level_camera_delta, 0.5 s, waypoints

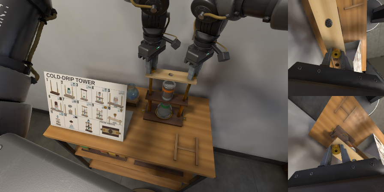R 198 368 427, 0 100 -1, -76 0 -65, 26. L 32 367 467, 0 100 0, -64 0 -77, 26. Base. Head 21 49. Camera 693, 0 76 65, 100 0 0

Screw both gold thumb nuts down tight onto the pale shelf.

R500500501500501500516 L500500499500501500534 B500500500
